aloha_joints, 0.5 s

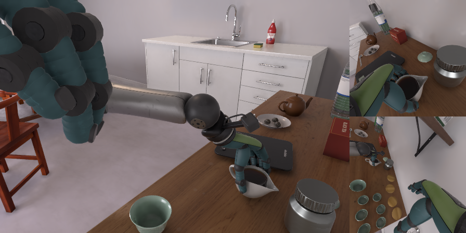R joints 75 15 -49 92 50 -96 33, 595 0 361, 0 0 -100, 91 42 0, 96, tips 15 -12 123, 21 106 124, 4 106 125, -13 107 122, -28 104 102. L joints 51 21 -25 42 7 -54 71, 771 396 41, 28 -19 -94, -56 -83 0, 68, tips 16 -5 124, 21 -88 125, 4 -89 125, -12 -85 122, -28 -87 109. Camera 733 -75 408, -29 86 -42, 95 32 0
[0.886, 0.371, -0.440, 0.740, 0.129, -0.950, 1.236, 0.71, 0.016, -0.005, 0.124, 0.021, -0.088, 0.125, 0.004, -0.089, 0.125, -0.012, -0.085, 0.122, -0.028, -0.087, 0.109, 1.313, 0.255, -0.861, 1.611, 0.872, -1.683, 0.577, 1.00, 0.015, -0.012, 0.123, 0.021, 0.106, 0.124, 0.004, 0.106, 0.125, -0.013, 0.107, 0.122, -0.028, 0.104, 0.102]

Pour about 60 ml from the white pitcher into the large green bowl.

[0.886, 0.377, -0.437, 0.762, 0.132, -0.968, 1.233, 0.54, 0.017, -0.037, 0.120, 0.020, -0.071, 0.124, 0.004, -0.079, 0.124, -0.012, -0.081, 0.122, -0.028, -0.084, 0.109, 1.313, 0.255, -0.861, 1.612, 0.872, -1.684, 0.578, 1.00, 0.015, -0.012, 0.123, 0.021, 0.106, 0.124, 0.004, 0.106, 0.125, -0.013, 0.107, 0.122, -0.028, 0.104, 0.102]
